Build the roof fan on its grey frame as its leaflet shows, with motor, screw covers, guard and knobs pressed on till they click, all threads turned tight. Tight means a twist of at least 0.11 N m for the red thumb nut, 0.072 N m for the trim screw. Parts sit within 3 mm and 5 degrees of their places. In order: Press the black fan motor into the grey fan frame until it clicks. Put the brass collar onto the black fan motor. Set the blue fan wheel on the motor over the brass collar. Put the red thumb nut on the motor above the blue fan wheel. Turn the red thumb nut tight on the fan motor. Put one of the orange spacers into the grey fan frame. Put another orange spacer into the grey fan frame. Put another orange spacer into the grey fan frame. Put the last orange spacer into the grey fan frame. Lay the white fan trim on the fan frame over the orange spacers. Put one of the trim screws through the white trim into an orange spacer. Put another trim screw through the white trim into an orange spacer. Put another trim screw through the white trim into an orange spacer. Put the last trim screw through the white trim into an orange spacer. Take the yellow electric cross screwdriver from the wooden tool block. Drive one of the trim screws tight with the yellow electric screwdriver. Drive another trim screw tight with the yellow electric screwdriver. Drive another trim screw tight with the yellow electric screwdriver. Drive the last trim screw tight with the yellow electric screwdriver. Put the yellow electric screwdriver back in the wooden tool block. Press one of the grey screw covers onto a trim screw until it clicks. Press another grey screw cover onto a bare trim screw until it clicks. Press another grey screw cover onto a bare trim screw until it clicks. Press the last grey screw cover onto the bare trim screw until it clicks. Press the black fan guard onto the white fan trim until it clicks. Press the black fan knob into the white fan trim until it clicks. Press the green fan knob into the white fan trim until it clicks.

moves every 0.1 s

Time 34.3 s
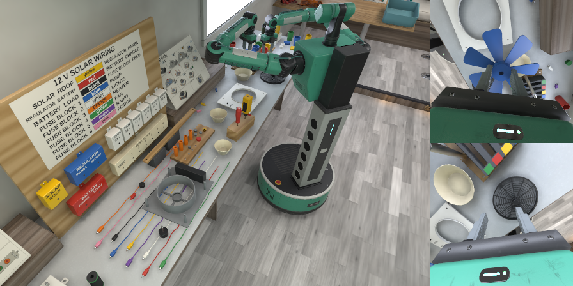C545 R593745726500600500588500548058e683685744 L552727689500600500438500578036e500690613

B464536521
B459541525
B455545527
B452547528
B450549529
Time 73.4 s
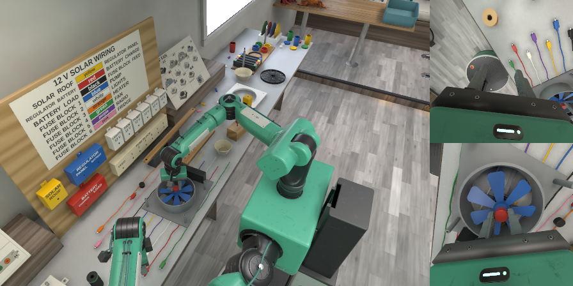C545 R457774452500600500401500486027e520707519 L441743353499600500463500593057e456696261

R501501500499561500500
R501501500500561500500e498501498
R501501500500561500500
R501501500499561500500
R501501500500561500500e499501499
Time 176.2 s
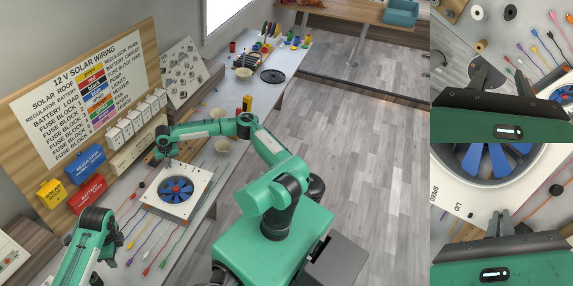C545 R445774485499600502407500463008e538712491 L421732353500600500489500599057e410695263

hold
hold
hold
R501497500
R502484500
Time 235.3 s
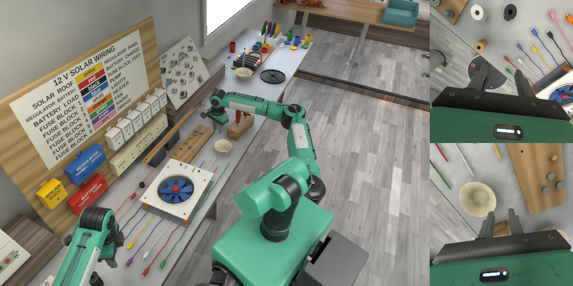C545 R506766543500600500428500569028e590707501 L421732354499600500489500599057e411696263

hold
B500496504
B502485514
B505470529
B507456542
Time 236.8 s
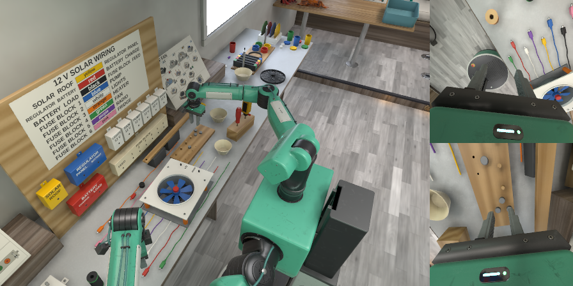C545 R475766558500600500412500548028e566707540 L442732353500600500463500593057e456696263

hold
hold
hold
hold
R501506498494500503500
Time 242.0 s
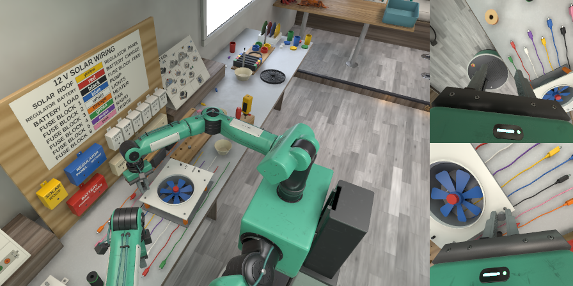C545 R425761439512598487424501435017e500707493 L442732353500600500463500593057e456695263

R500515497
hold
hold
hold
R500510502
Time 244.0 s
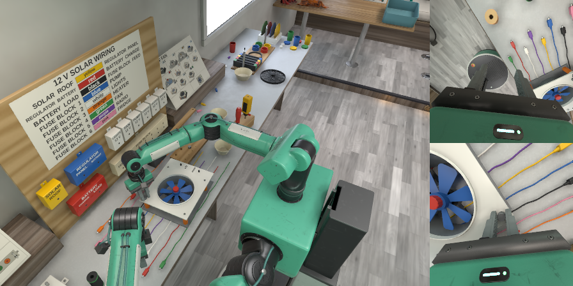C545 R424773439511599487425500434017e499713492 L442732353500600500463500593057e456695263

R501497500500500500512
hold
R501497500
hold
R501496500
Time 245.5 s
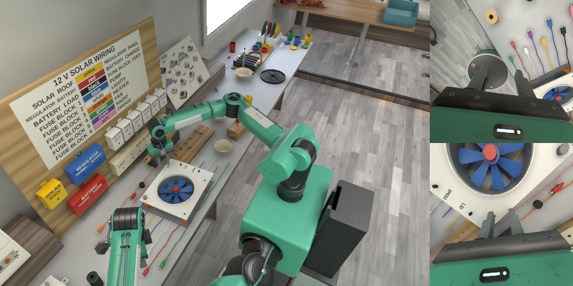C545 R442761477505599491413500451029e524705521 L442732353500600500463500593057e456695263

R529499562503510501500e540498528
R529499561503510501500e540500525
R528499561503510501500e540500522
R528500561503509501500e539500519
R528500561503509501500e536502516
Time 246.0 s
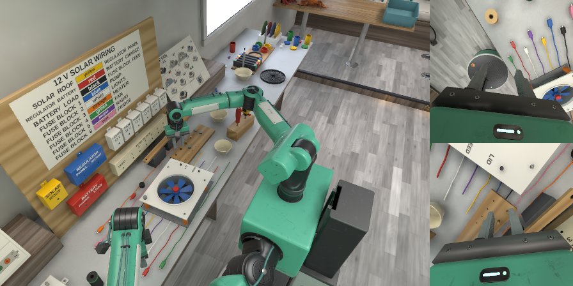C545 R458762512501600496405500469029e546705534 L442732353500600500463500593057e456695263

R528502559503509501500e533502513
R524516551503508500500
R519530539503506500500
R511535521502504500500
R505530508
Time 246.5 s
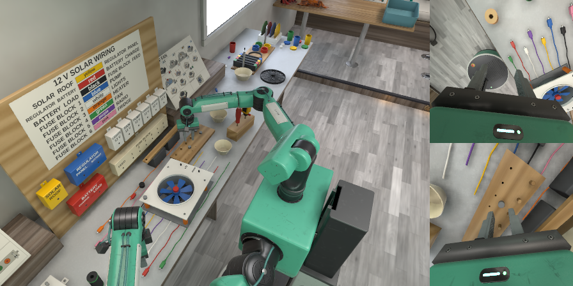C545 R468773532500600500402500480029e560710539 L442732354499600500463500593057e456696263

R501517501
R501505499
hold
hold
R500512500
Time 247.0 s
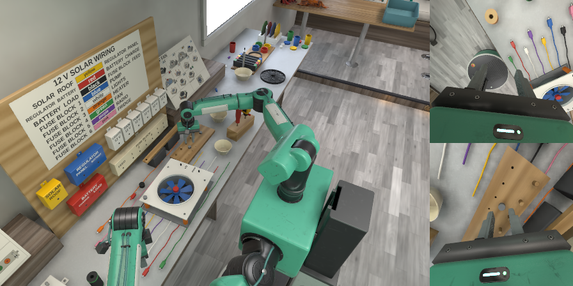C545 R468777533500600500402500480029e560711539 L442732353499600500463500593057e456696263

R500524501e497507499
R501528501
R501522500500500501500
R501514499
hold
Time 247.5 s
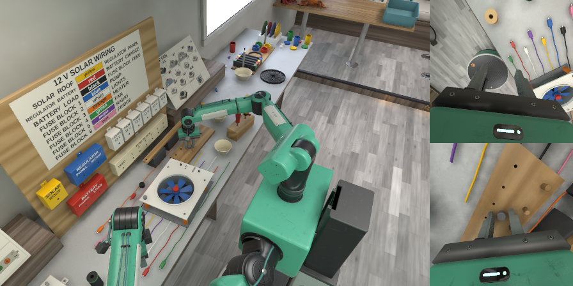C545 R468788533500600500402500480029e559716539 L442732354499600500463500593057e456696263

hold
R501499499500500500471
hold
hold
hold
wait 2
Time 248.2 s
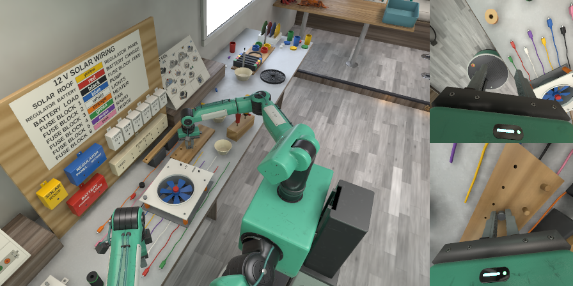C545 R468788533500600500402500480017e559716538 L442732353499600500463500593057e456695263

R501482500
R501464500
R501453500
R500454498e498480499
R494460485500497500500
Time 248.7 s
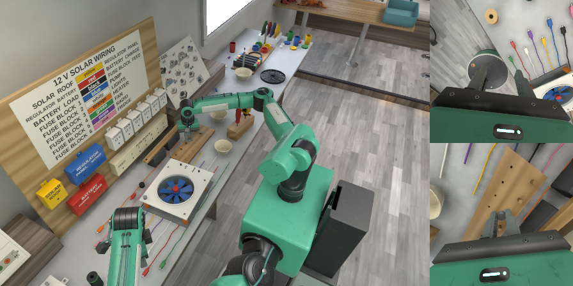C545 R468772533499600500402499480017e560709539 L442732353499600500463500593057e456696263

R487469468500493500500
R481480451500490499500
R476488441500488500500
R473493436500487500500e459495483
R474494436500487500500e457495480
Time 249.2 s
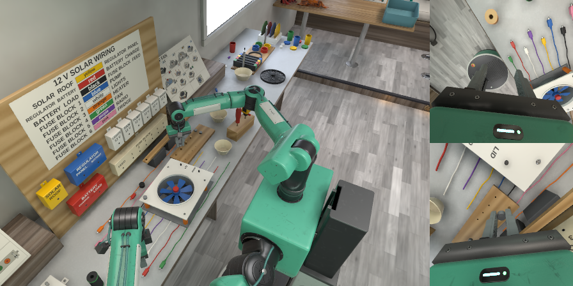C545 R458762511500600500406500465017e546705534 L442732353499600500463500593057e456695263

R474494437499488500500e457494477
R476497441499489500500
R484507459500492501500
R493517479500495501500
R499515494
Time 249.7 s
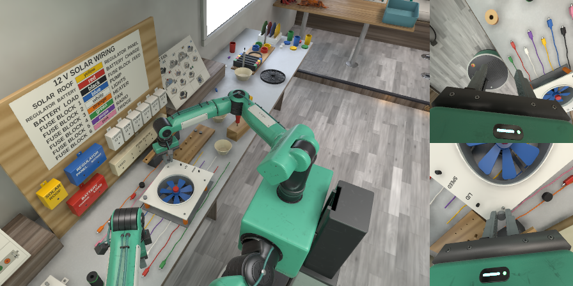C545 R446764483500600500415500448017e529705524 L442732353500600500463500593057e456695263

hold
hold
R501499500
R501501500
R499511504
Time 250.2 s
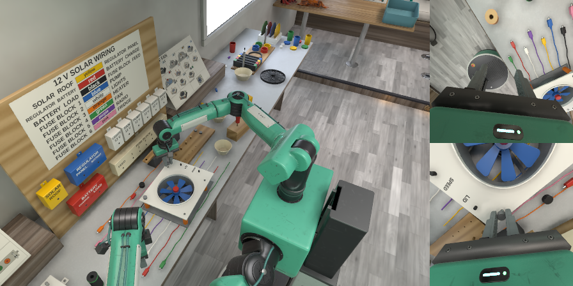C545 R446766483500600500415500448017e529706524 L442732353499600500463500593057e456695263

R497520506
R498521505
R500516502
R501511501
R501509500
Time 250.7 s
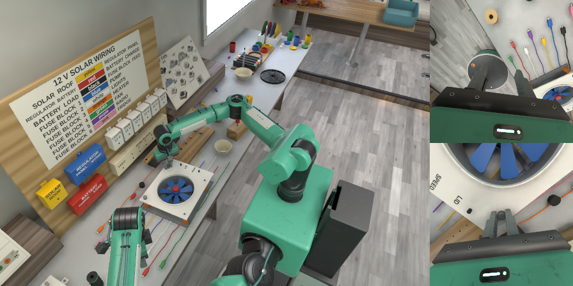C545 R445774485500600500415500448017e528710524 L442732353499600500463500593057e456695263

R500510500
hold
hold
R500503500e499498499
R501498500
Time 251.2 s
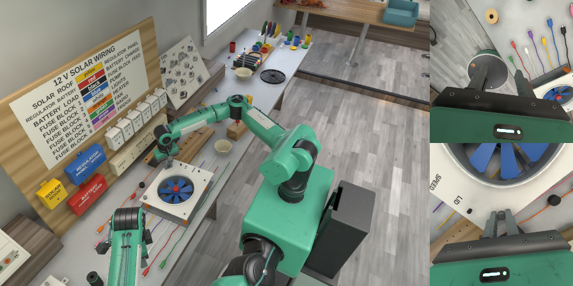C545 R445774485500600500415500448017e528710524 L442732353499600500463500593057e456696264

R500497500
hold
hold
hold
R500497500500500501512
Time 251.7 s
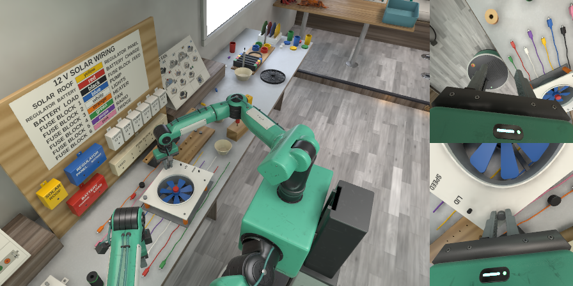C545 R445774485500600500415500448017e528710524 L442732353499600500463500593057e456696263

hold
hold
R501498500500500500500
R502496500
R502483500
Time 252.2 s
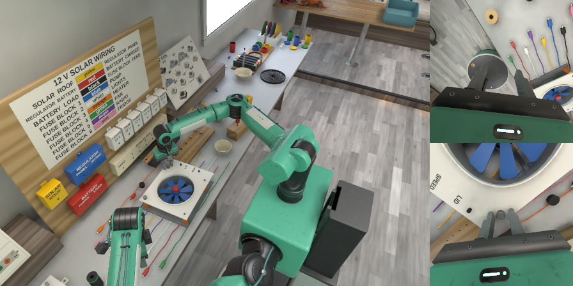C545 R444773485500600500415500448029e528709524 L442732353500600500463500593057e456696263

R502468502
R506459510
R512460522e515482508
R520473539e526488515
R526489553e534497520
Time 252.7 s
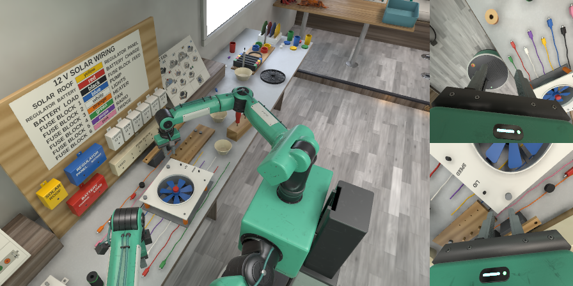C545 R449756493500600500415500448029e536702528 L442732353500600500463500593057e456696263

R529500560e538504521
R529502560e537504518
R530505559e538506516
R529506559e534506513
R529510559e533508511
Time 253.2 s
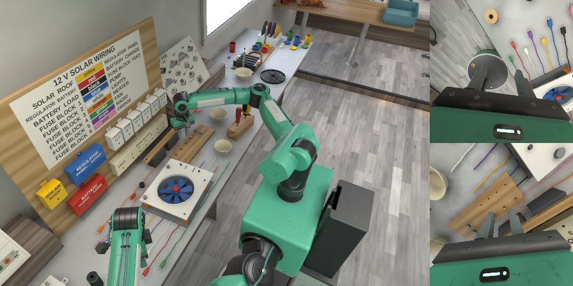C545 R464758524500600499415499448029e556704537 L442732353499600500463500593057e456695263

R529513558e530509509
R529516557e526508507
R528517557e523507505
R526520554
R523523547
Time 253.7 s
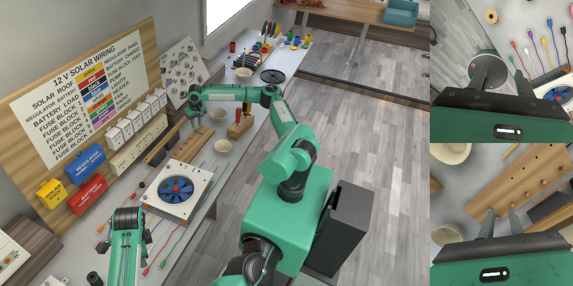C545 R478766554500600499415499448029e571708541 L442732354499600500463500593057e456696263

R515527529
R507527512
R502517502
hold
hold
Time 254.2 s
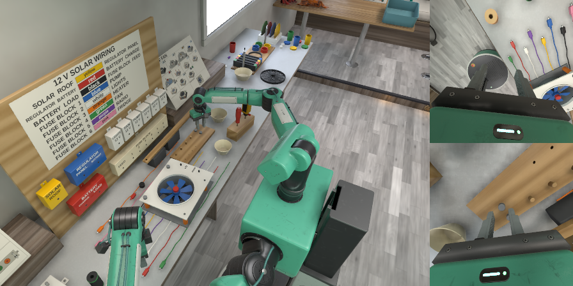C545 R483777563500600500415500448029e573713541 L442732354499600500463500593057e456696263

hold
R500511500
R500523500
R500527500e493508499
R500522499e494505499
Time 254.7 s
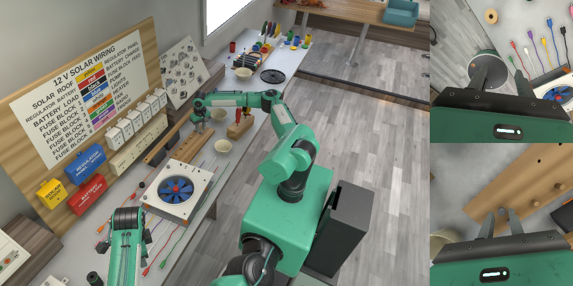C545 R482784563500600500415500448029e572715541 L442732354499600500463500593057e456696263

R501513499
hold
hold
R500498500500500500471
hold
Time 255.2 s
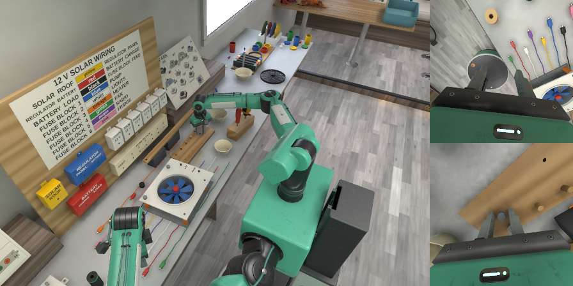C545 R482788563500600500415500448028e571716541 L442732354499600500463500593057e456695263

hold
R501499499
hold
hold
hold
R501483499
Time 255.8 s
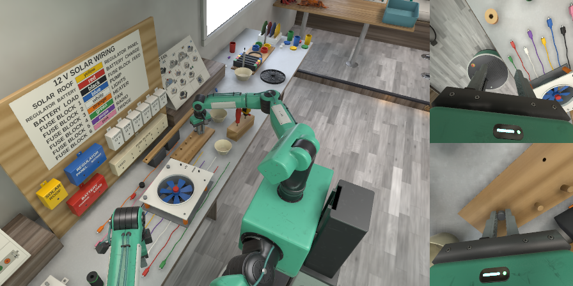C545 R482788563500600500415500448017e571716541 L442732354499600500463500593057e456695263

R501466500
R501456500
R501455498
R500454489500498500500e499484500
R499457478500495500500e501482499
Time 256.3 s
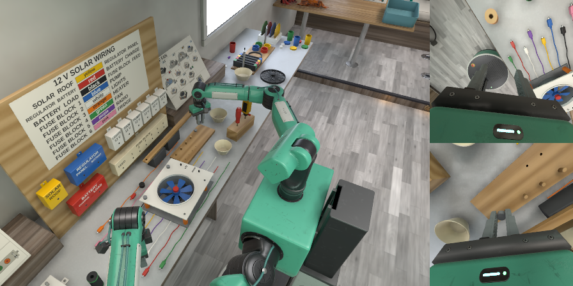C545 R482765560500600500416499446017e573709541 L442732354500600500463500593057e456695263

R498471459500490500500
R497488443500486499500
R496496435500484499500
R496499433500484500500
R497500432499484500500e487497498
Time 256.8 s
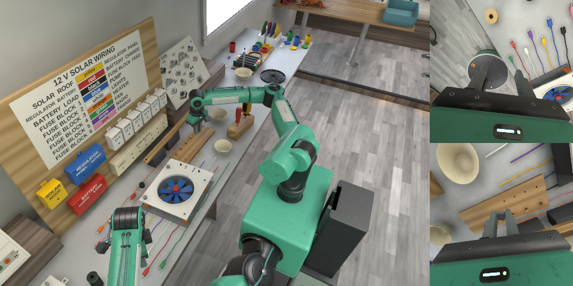C545 R480760530500600501432501426017e573706541 L442732354500600500463500593057e456696264

R497500432499484500500e482496497
R496499433499484500500e478496496
R496500433499483500500e472499494
R496500433499484500500e468498492
R497500434499484500500e465499490
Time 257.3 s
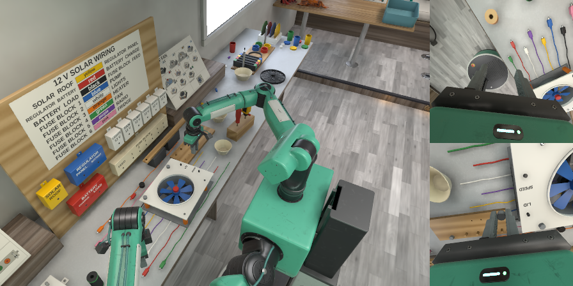C545 R477760495500600500456500410017e561704539 L442732354499600500463500593057e456695263

R497499434500484500500e462499488
R497499434500484500500e459499485
R496499434499484500500e455496480
R496499434499484500500e454496477
R497499434499484500500e453496473
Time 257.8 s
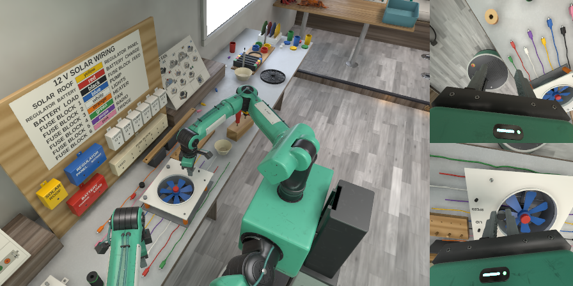C545 R474760461500600500484500401017e539702530 L442732353499600500463500593057e456695263

R497499434499484500500
R497498435500484500500
R497499435500484501500
R497500437499484501500
R498503442499486500500e462501460
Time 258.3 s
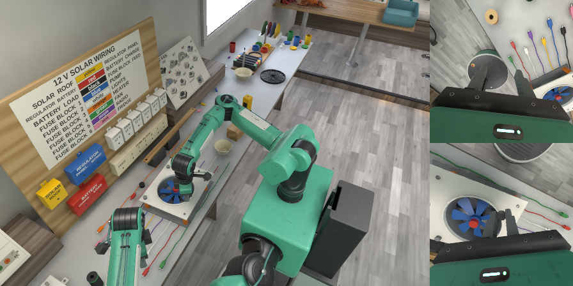C545 R471760427500600500513500401017e515702511 L442732353500600500463500593057e456695263

R499511461499490500500e475503472
R500519481e487509485
R501515496e496510496
Re499505499
hold
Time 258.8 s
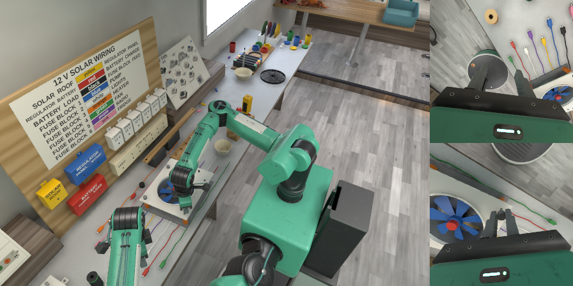C545 R471766419500600500519500402017e507704504 L442732354499600500463500593057e456695264

hold
R498510500
R495520500
R497521500500499500500
R499515500
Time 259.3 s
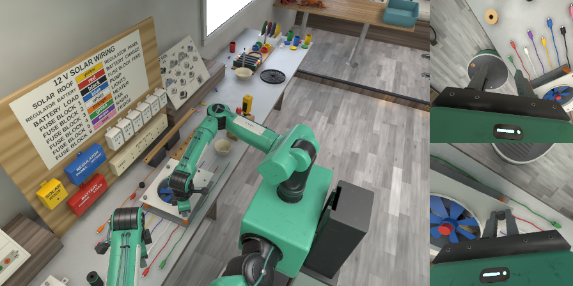C545 R469772419500600500520500402017e506708503 L442732353500600500463500593057e456695264

R501511500
R501511501
R501509500
hold
hold
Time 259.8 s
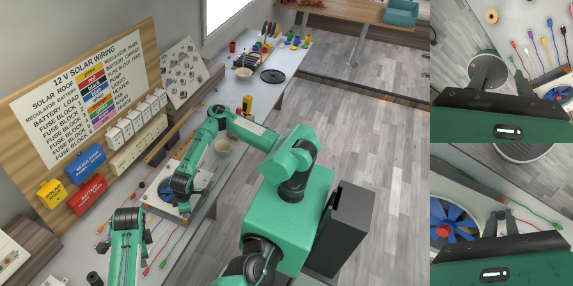C545 R469774419500600500520500402017e506709503 L442732353499600500463500593057e456695264

hold
R501503500
R501498500
hold
R501497500
hold
